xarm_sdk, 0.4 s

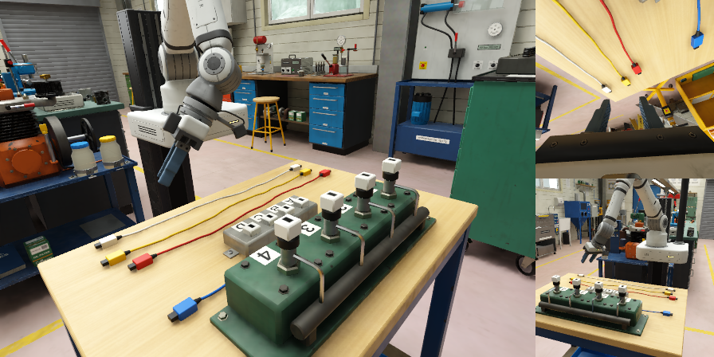R 484 -321 146, -15 -58 -80, 90 -42 14, 46. Base. Camera 1016 -578 357, -65 66 -38, 72 69 -5
arm.set_servo_cartesian([484.1, -321.0, 145.8, 170.4, 35.7, 59.3])
arm.set_gripper_position(355)
base.move(0.0, 0.0, 0.0)

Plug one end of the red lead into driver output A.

arm.set_servo_cartesian([500.1, -366.2, 96.6, 174.9, 44.4, 77.2])
base.move(0.0, -0.1, 0.0)
